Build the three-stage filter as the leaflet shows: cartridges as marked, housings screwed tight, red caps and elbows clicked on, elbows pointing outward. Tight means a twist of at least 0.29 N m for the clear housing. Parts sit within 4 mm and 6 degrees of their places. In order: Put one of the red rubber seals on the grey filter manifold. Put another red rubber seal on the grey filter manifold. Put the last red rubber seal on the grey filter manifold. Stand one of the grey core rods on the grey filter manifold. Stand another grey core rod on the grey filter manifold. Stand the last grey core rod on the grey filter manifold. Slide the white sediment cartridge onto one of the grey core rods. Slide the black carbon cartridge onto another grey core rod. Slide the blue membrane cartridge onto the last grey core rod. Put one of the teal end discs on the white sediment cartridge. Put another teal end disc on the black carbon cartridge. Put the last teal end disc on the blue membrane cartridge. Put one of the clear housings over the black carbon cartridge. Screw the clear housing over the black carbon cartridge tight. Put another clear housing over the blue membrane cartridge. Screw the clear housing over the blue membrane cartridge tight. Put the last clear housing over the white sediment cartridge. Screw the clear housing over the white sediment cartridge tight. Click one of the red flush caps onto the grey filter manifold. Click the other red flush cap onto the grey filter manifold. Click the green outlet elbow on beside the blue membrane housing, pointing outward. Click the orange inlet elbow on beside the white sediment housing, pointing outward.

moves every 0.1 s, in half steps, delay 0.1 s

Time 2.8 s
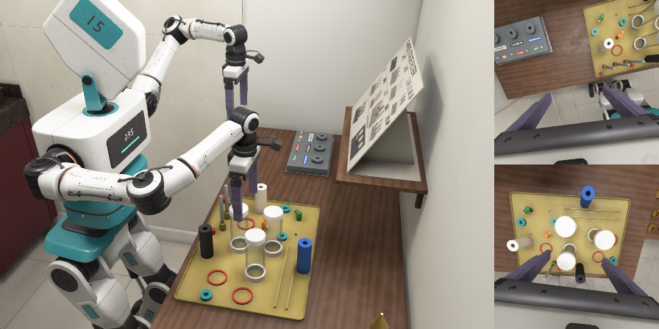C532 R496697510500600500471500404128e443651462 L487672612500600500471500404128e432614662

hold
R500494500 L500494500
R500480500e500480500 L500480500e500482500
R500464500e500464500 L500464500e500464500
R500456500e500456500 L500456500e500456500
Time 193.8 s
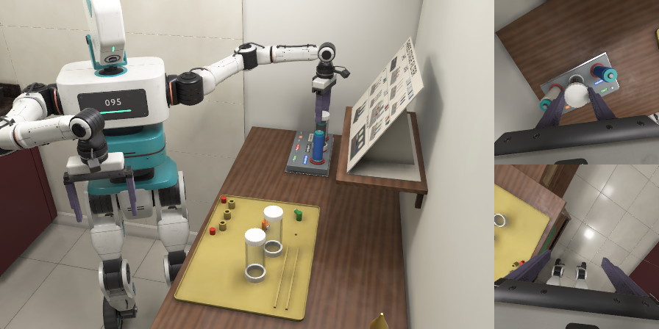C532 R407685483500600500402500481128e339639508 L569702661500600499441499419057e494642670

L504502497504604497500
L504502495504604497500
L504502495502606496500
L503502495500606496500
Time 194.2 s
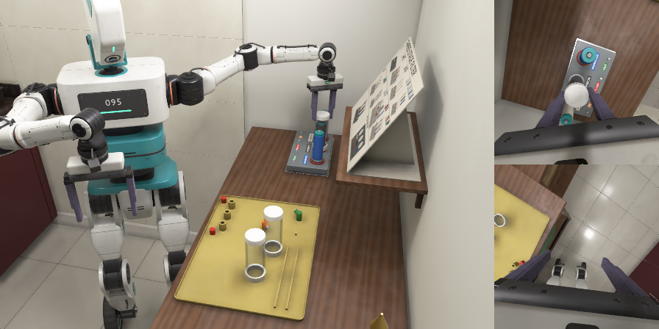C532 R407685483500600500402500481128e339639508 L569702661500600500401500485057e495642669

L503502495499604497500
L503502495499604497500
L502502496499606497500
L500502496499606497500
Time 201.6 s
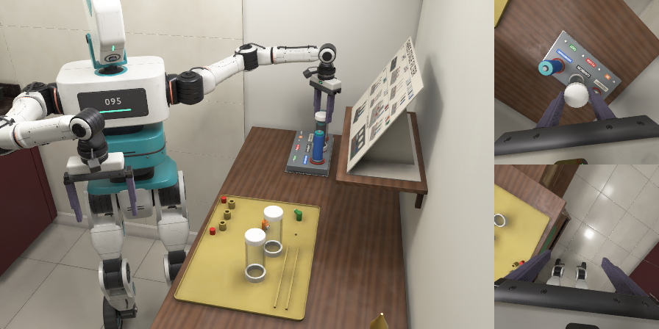C532 R407685483500600500402500481128e339639508 L569703661500600501443500582057e495643669

hold
hold
hold
L499498502
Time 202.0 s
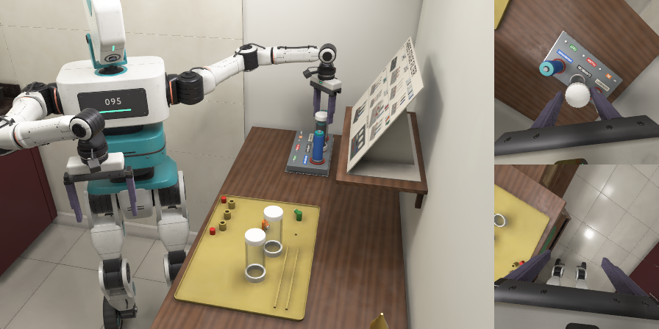C532 R407685483500600500402500481128e339639508 L570703660501600500445500583069e495643669

L500482500
L497460496500498500500
L491438481500492500500
L485428462500486500500
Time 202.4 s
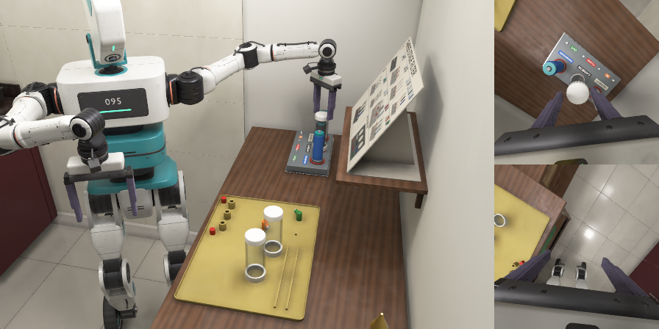C532 R407685483500600500402500481128e339639508 L569697660501600500444501583069e495641669

L475440435500480500500
L466460416500474500500
L463482408500470500500
L463498403499470502509
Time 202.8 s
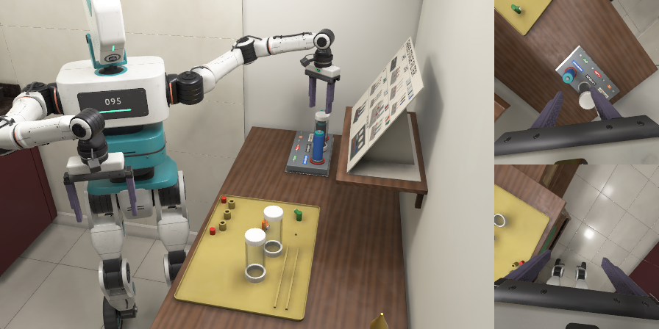C532 R407685483500600500402500481128e339639508 L562685642502600501429501570069e493636669

L462510401499470502500
L462518401499468502500
L463520403499468502500
L463522403497470501500
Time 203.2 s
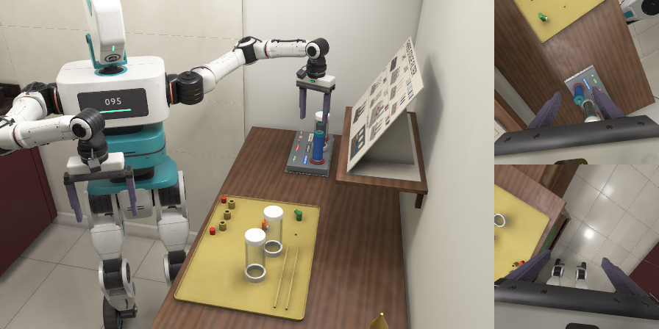C532 R407685483500600500402500481128e339639508 L555688623502600501415501553078e495636668

L463522403497470501500
L463522403499470502500
L463522403499470502500
L463522403497470501500
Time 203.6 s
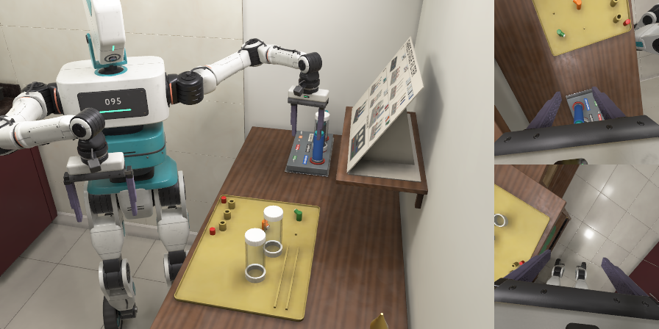C532 R407685483500600500402500481128e339639508 L546693601501600502406500533078e502635662

L463522403497470501500
L463522403497468501500
L463522403497468501500
L462522405500470500500
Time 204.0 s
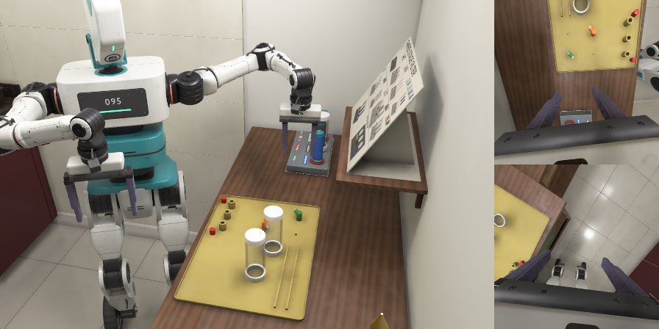C532 R407685483500600500402500481128e339639508 L538698580501600501400500509078e511636651

L463522403500470500500e543528427
L465520404497470501500
L465516409497470501500
L467510414500472500500
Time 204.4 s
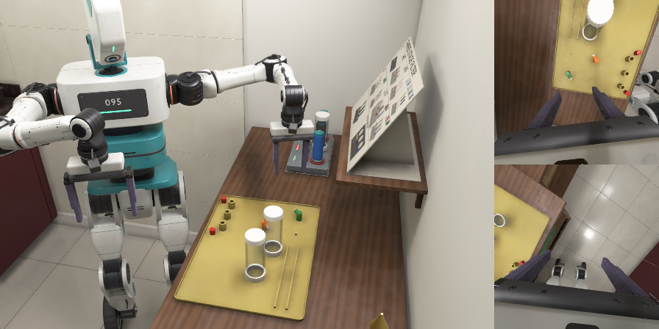C532 R407685483500600500402500481128e339639508 L530702559500600501401500486078e520641635

L472498427500478500500
L479488442498482499500
L479478442498482499500
L474472433500478500500
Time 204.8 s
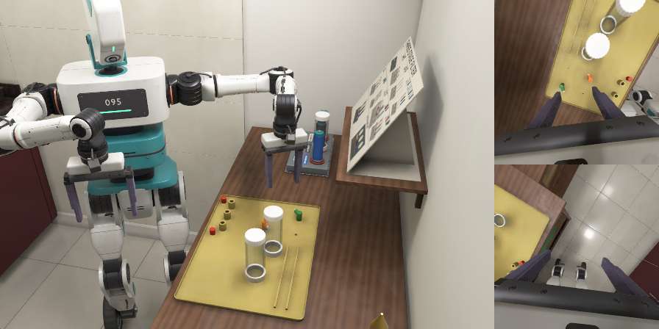C532 R407685483500600500402500481128e339639508 L524701543500600501405500469078e525646618

L467472419500474500500
L465474409498472499500
L465476404498470499500
L463480403500470500500e478502395
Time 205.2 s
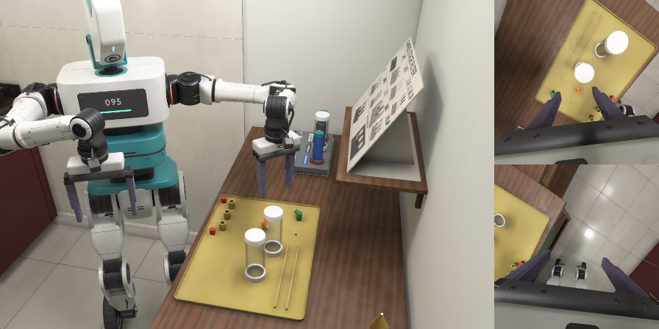C532 R407685483500600500402500481128e339639508 L517695525500600500413500451078e525651598

L461484403500470500500e473484401
L463488403498470499500e470472413
L465498404496470498500e465480420
L465510409496472498500e460492424
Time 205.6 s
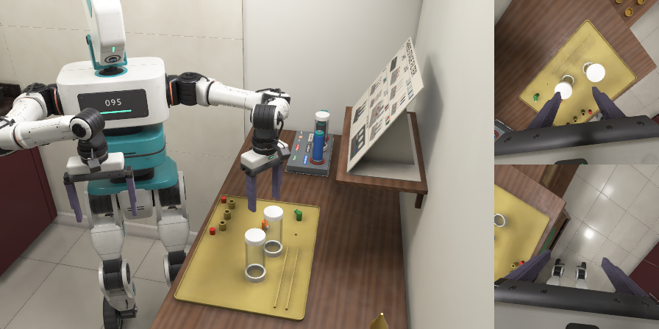C532 R407685483500600500402500481128e339639508 L508692503500600501427500432078e518649576

L472528427498478499500e464502439
L482540448498484499500
L492542474
L500532491497498501500
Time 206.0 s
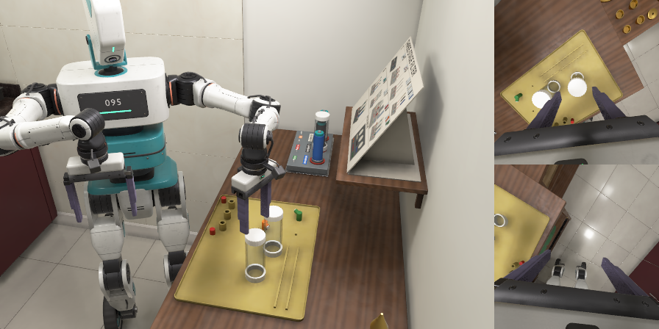C532 R407685483500600500402500481128e339639508 L502698489500600501439501421078e510648561

L501518498
hold
hold
hold
L504514502
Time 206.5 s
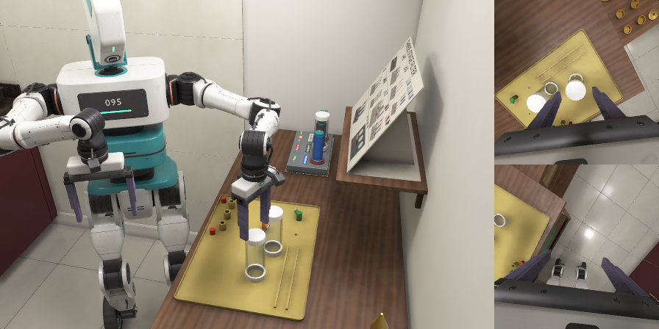C532 R407685483500600500402500481128e339639508 L503701488500600500439500421078e510650561

L504528502501500498500
L502536501
L500536500
L502528501
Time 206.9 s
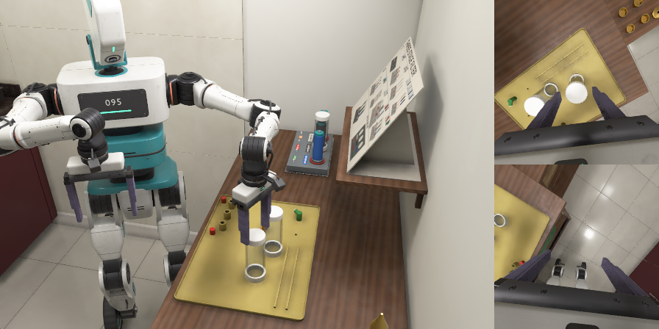C532 R407685483500600500402500481128e339639508 L503706489500600500439500421078e510653562

L500518500
L500508500
hold
hold
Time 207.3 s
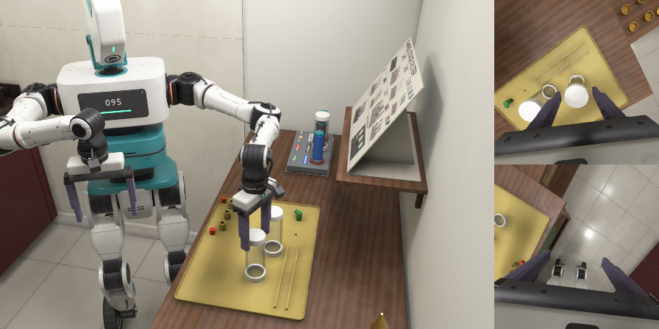C532 R407685483500600500402500481128e339639508 L503711489501600500439501421078e511655562

L499502502500500500468
hold
hold
hold
hold
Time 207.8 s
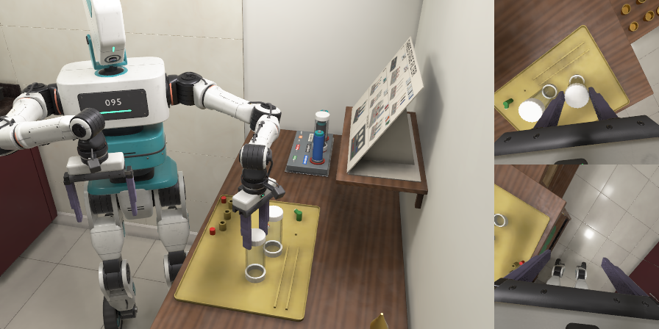C532 R407685483500600500402500481128e339639508 L503711489501600500439501421057e511655563

hold
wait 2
L500478500
L500454500
L498426499
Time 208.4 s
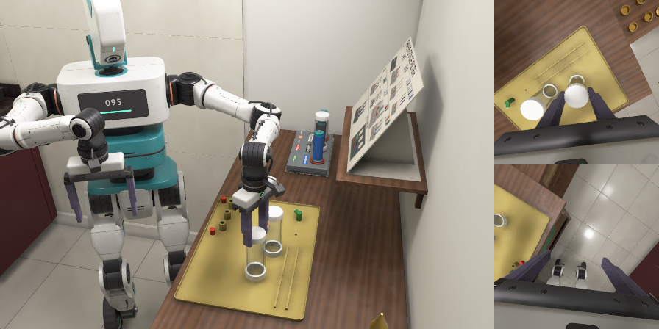C532 R407685483500600500402500481128e339639508 L503706489500600500439500421056e511653562

L500404500
L503392504500498500500e492446489
L504392506e493432497
L509396513500496500500e495424506
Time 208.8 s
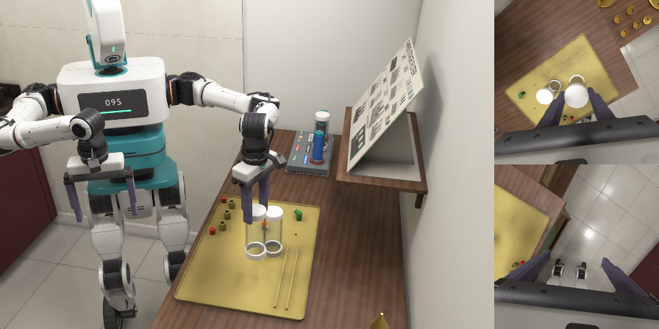C532 R407685483500600500402500481128e339639508 L504684490500600500440500420056e509641560

L518406524500490500500e500426515
L531428543500482500500e515440540
L544450562500474500500e528456564
L553472580500468500500e537472577
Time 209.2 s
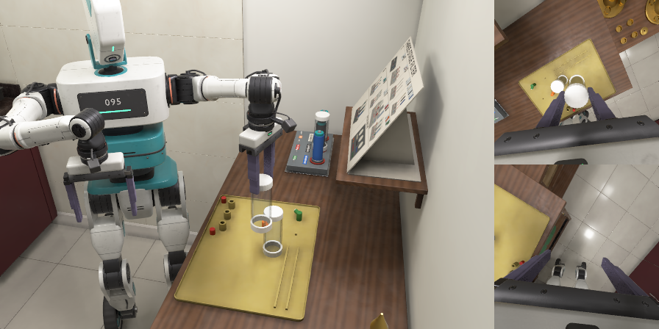C532 R407685483500600500402500481128e339639508 L509668497501600500448500415056e510630565

L558486589500466500500e540494585
L556494592502464501500e537512581
L554498593502464501500e532520579
L551498590502466501500e525516580
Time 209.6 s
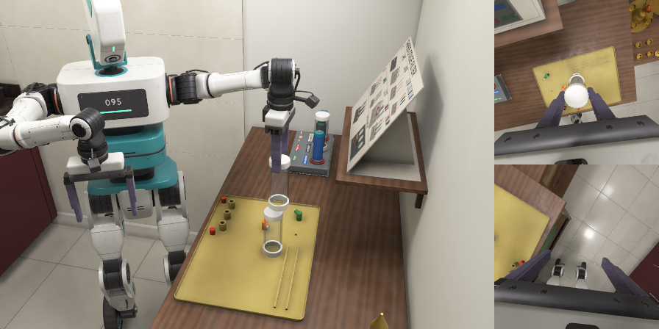C532 R407685483500600500402500481128e339639508 L521666516501600500473500404056e519628583

L545500583502468501500e517510572
L535504567502474501500e511504558
L527510552501480498500e508512550
L523530546501482498500e508524544
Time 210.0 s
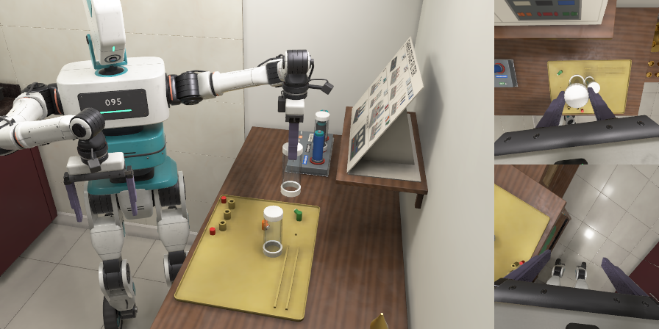C532 R407685483500600500402500481128e339639508 L530666533500600500495500400056e523631599

L525554547502482501500
L527574552501482503500
L527582557500480500500
L529576566500474500500
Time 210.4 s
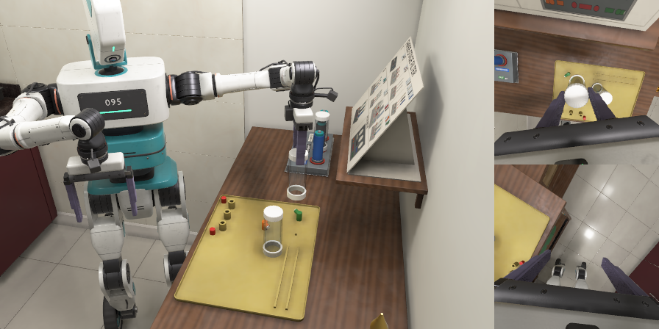C532 R407685483500600500402500481128e339639508 L536680544500600500509500400056e525639611

L533560577502472501500
L534532580502472501500
L531506576500472500500
L526490572500474500500e487512547
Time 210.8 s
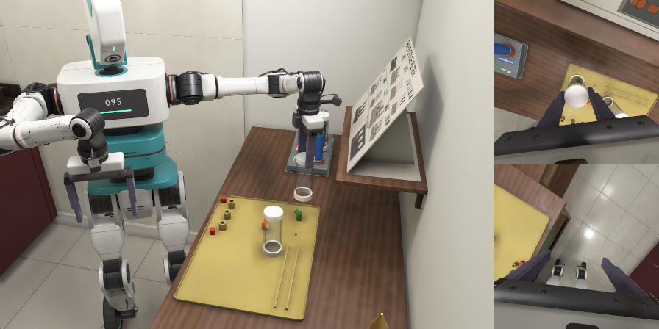C532 R407685483500600500402500481128e339639508 L543690561500600500530501405056e523652625

L523480564502476501500e488484545
Re500500500 L520474558503478499500e488470541
Re500500500 L520470558503480499500e486470540
Re502500501 L523462570500476500500e480464548
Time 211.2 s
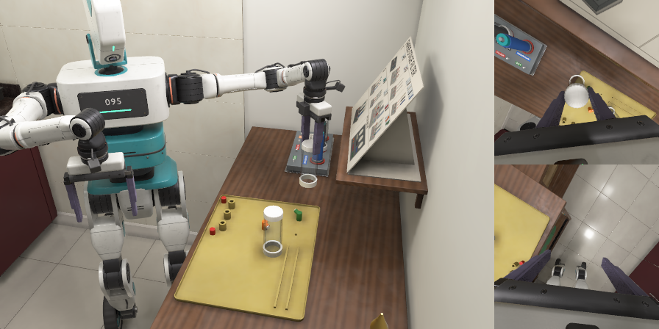C532 R407685483500600500402500481128e339639508 L548686575500600501547501412056e520651635

L527454585500470500500e473458554
L528450592500468500500e468456554
L527450594500466500500e466448550
L525452593503466499500e461442546
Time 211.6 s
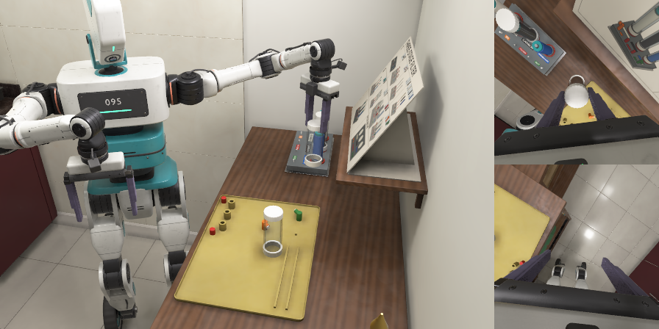C532 R407685483500600500402500481128e339639508 L555675597499600500568501427056e513639649

L522452594503468499500e457432540
L521454596500468500500e450428536
L521458598498466499500e449428529
L520466600501466498500e450434521
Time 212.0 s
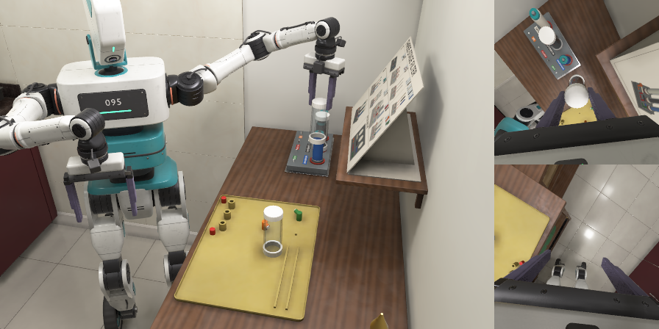C532 R407685483500600500402500481128e339639508 L559666615499600500583501444056e505627656

L518478599503468499500e464458516
L515500582503472499500e480490515
L512524561501480498500e484510519
L505532533500488500500
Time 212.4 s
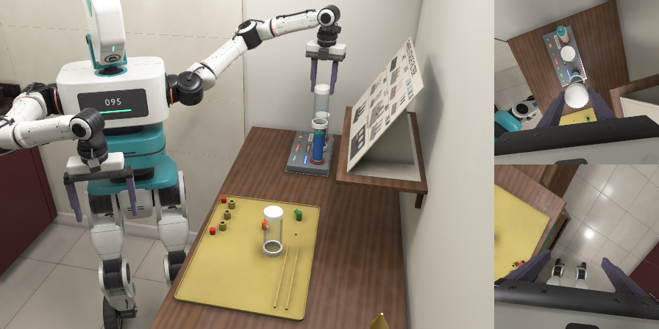C532 R407685483500600500402500481128e339639508 L563663634499600501593501464056e497618660

L500528513
L499518502
hold
hold
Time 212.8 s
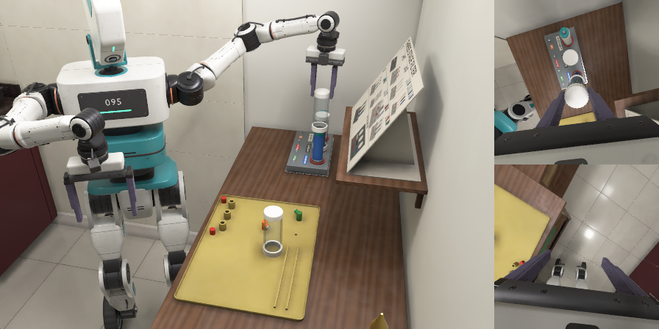C532 R407685483500600500402500481128e339639508 L563668637499600500595501468056e496621662

L500498500
L500502500
L500518500
L500538500
L501556498
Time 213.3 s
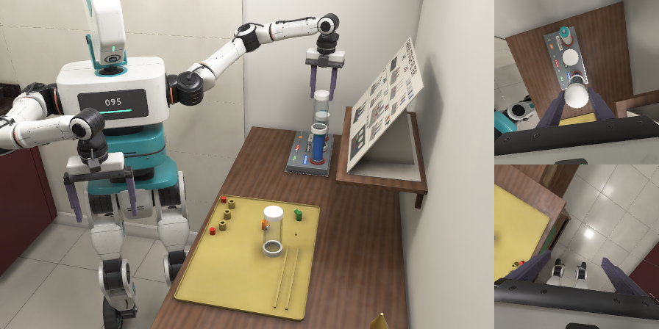C532 R407685483500600500402500481128e339639508 L563671637499600500595501468056e496622663

L500568500
L500572500
L500572500
L500568500
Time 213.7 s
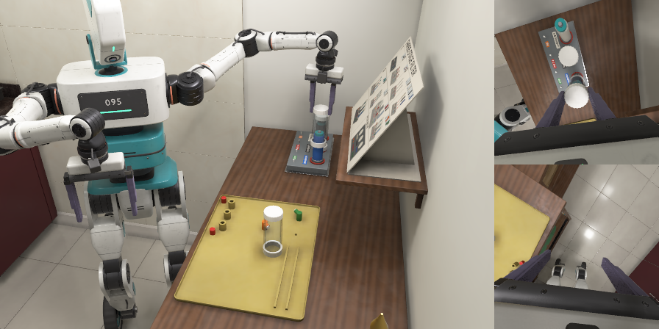C532 R407685483500600500402500481128e339639508 L564687637499600501595501468056e495628666

L500558500
L500542500
L500528500
L500516500
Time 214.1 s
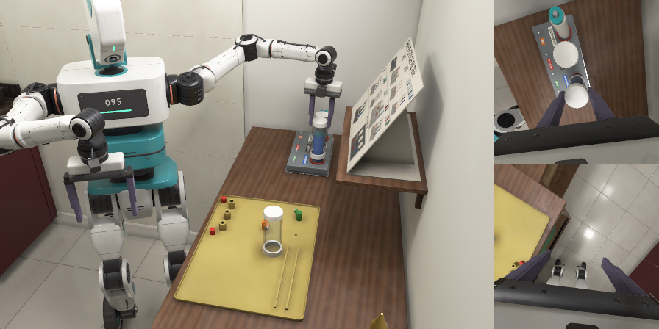C532 R407685483500600500402500481128e339639508 L564699637499600500595501468056e495632667

L500510500
L500506500
L498502499502500501500
L498500499
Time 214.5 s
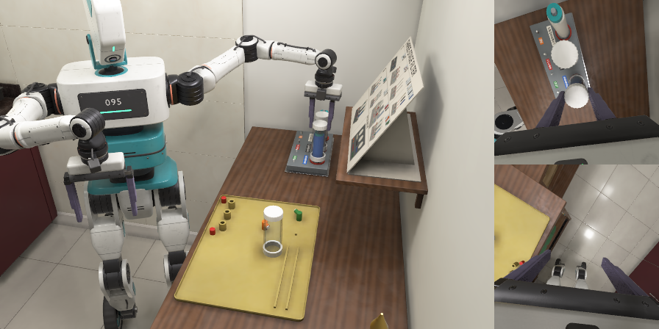C532 R407685483500600500402500481128e339639508 L564701637499600500595501468056e495633667

hold
L498500499502508501500
L498500499500544500500
L500500500499582502500
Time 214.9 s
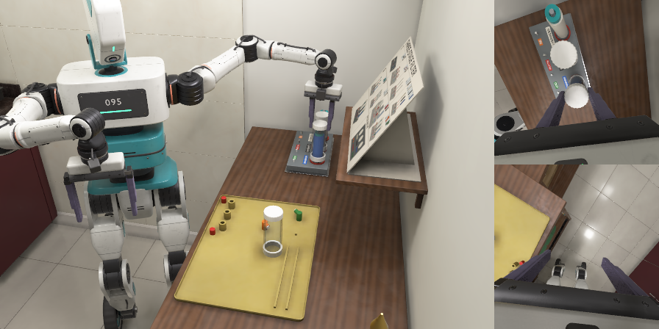C532 R407685483500600500402500481128e339639508 L564701638499600501592501461056e496633667

L500500500499598502500
L500500500499602502500
L500500500498602504500
L500500500498602504500
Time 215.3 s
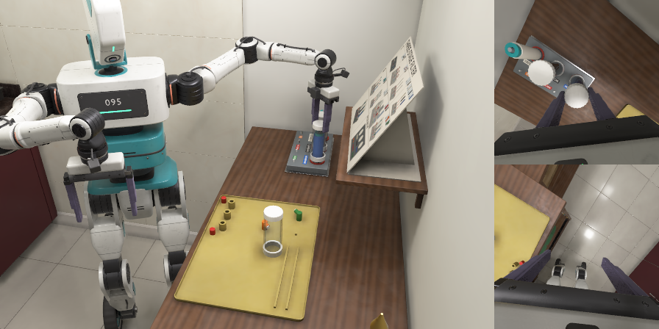C532 R407685483500600500402500481128e339639508 L564701637500600501541501409056e496635667

L500500500499602502500
L500500500499602502500
L500500500499602502500
L500500500499602502500
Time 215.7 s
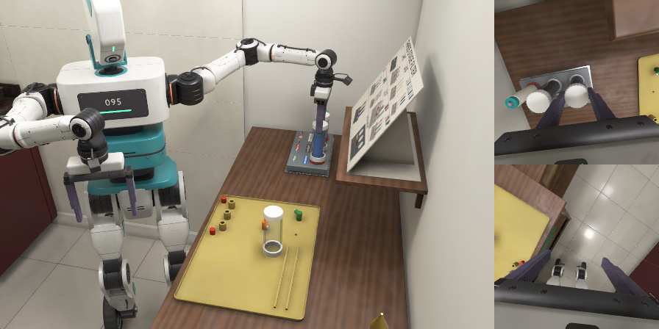C532 R407685483500600500402500481128e339639508 L564701637499600501465501406056e496636667

L500500500499602502500
L500500500498602504500
L500500500498602504500
L500500500498602504500
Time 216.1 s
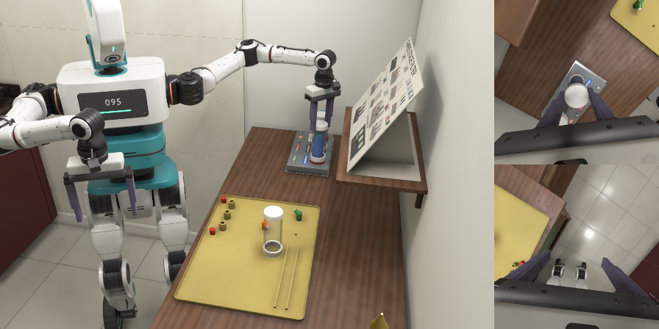C532 R407685483500600500402500481128e339639508 L564701637500600502409501459056e496638668

L500500500497602505500
L500500500497602505500e503514499
L500500500499602506500
L500500500499602506500
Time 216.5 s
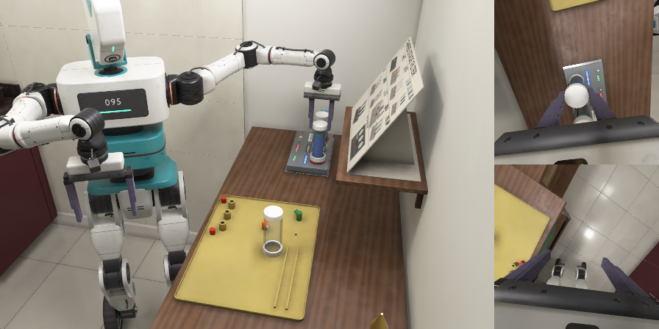C532 R407685483500600500402500481128e339639508 L564701637501600501406501535056e495640668

L500500500502602505500
L500500500502602505500
L502500501503604504500
L502500501503596504500
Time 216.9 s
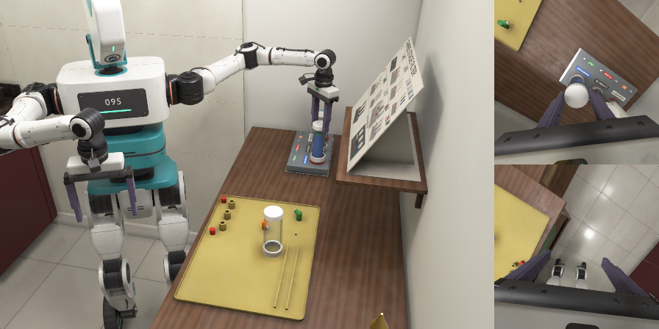C532 R407685483500600500402500481128e339639508 L564701637500600499459500591056e496641668

L502500501504558502500
L502500501504520502500
hold
hold
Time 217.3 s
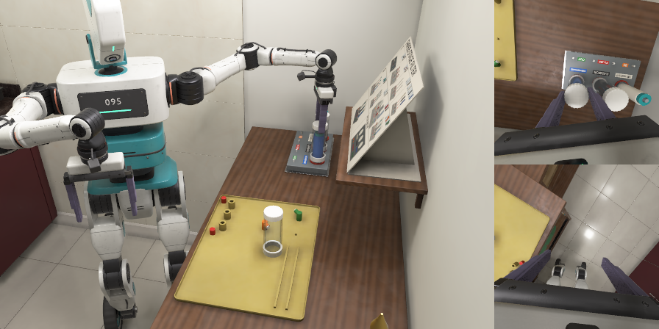C532 R407685483500600500402500481128e339639508 L564701637499600500494500600056e496641668

L502500501503494499514
L500500500503482499513
L500500500503448499500
L500502500503416499500
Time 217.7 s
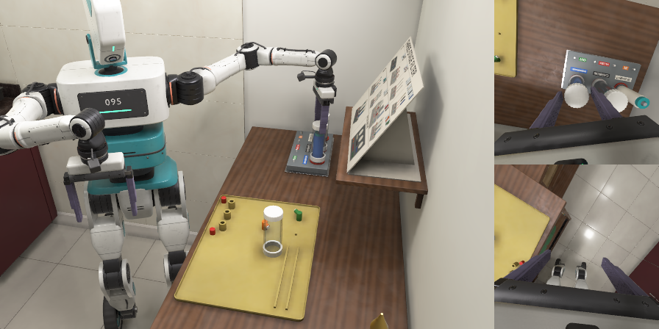C532 R407685483500600500402500481128e339639508 L564701637499600500483500598070e496641668

L500502500503400499500e500502500
L500500500503398499500
L500500500503398499500
L500500500501398498500
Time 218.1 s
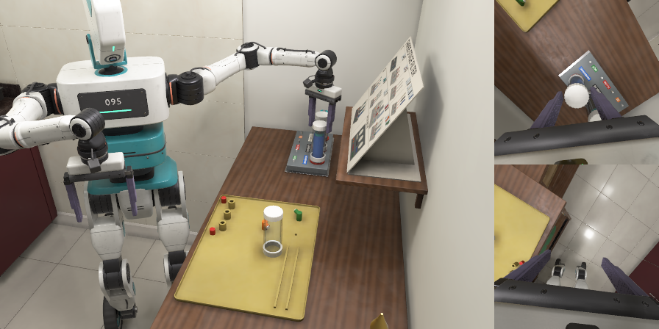C532 R407685483500600500402500481128e339639508 L564701637499600501420499560069e496641668

L500500500500398500500
L499500502500398500500
L500500500501398498500
L500500500501398498500
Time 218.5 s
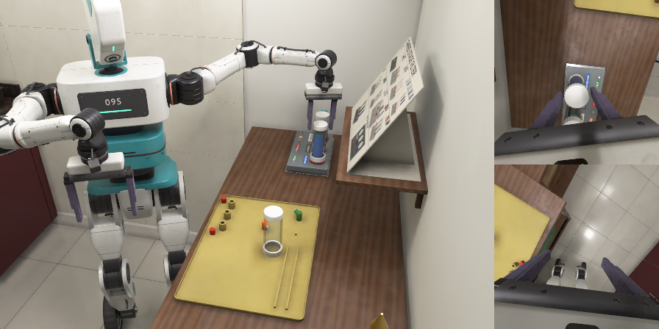C532 R407685483500600500402500481128e339639508 L564701637499600501401499486069e496639668

L500500500500398500500
L500500500500398500500e500502500
L500500500502400501500
L500500500503400499500
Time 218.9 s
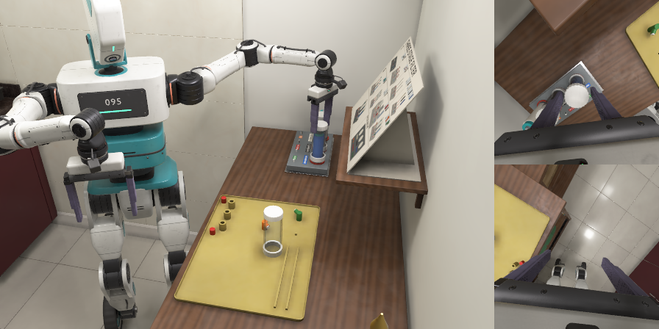C532 R407685483500600500402500481128e339639508 L564701637499600501448500415069e496638668

L500500500501398498500
L500500500501398498500
L500500500500398500500
L500500500500398500500
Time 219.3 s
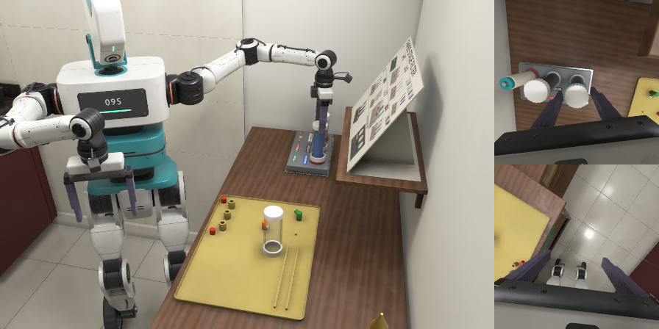C532 R407685483500600500402500481128e339639508 L564701637499600501523501403069e496636667

L500500500501398498500
L500500500501398498500
L500500500501398498500
L500500500501398498500
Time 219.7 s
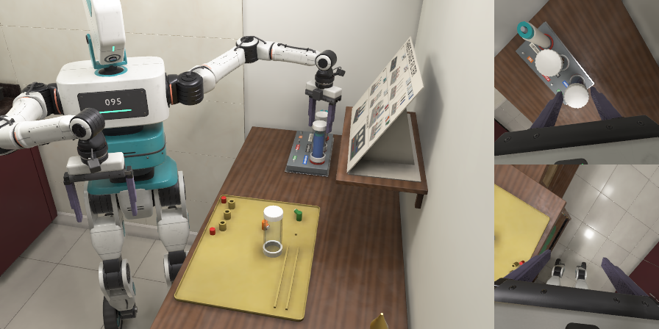C532 R407685483500600500402500481128e339639508 L564701637499600501580502440069e496634667

L500500500501400498500
L500498500500400500500e498496499
L500498500500398500500
L501500498501404498482
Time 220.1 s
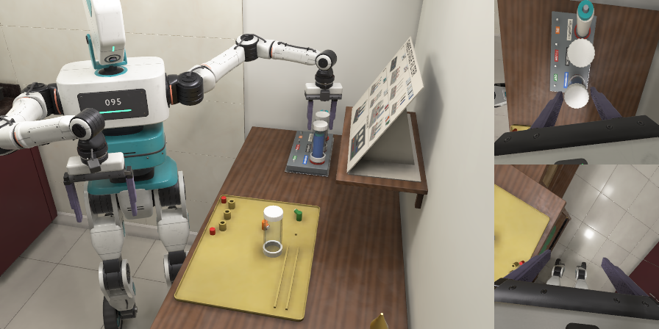C532 R407685483500600500402500481128e339639508 L564701638499600501599501513069e496632667

L501500498501436498500
L500500500500478500500
L499500502500534500500
L499500502500582500500
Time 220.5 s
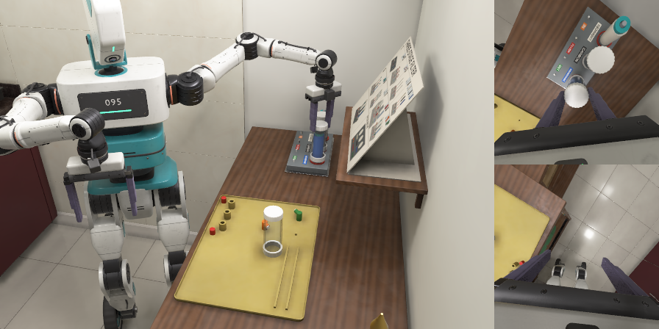C532 R407685483500600500402500481128e339639508 L564701637499600501589500546057e496630666

L499500502499602502493
L499500502499604502504
L500500500499604502500
L500500500498604504500
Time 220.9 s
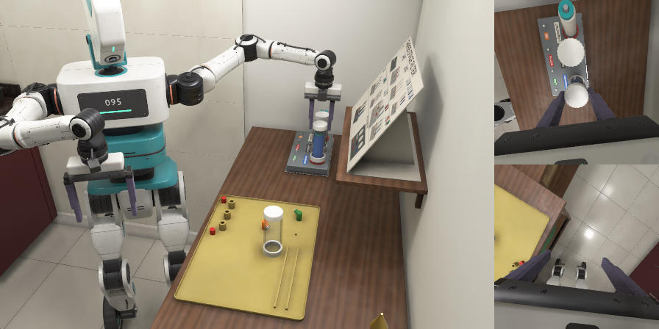C532 R407685483500600500402500481128e339639508 L564701637500600501596500472057e495632667

L500502500498604504500
L502502501501604503500
L502502501501604503500
L502502501501604503500
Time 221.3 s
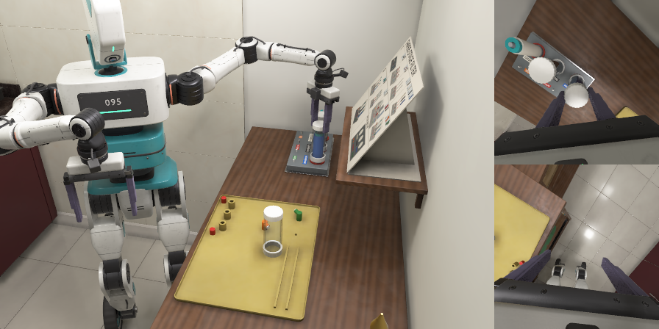C532 R406685483500600500402500481128e339639508 L564701637500600500547500412057e495635668

L502502501502604501500e502514501
L502502501500604500500
L502502501500604500500
L502502501500604500500
